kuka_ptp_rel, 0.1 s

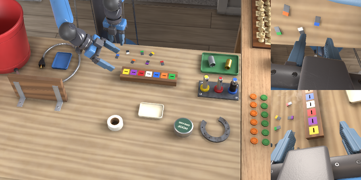R joints -19 16 61 53 -60 -83, 523 97 123, 13 78 -62, 99 -16 0, 94. L joints -21 -6 97 0 -91 5, 378 100 87, 0 0 -100, -27 -96 0, 40. Torso joints 841. Camera 1647 279 1338, -62 -6 -79, -2 100 -5

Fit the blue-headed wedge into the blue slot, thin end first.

R: PTP_REL {A1 0.01, A2 -0.41, A3 1.71, A4 -0.59, A5 -0.80, A6 1.20}
L: PTP_REL {A1 0.00, A2 -0.06, A3 0.94, A4 0.01, A5 -0.89, A6 0.01}
SET_torso({t1 -12.9})
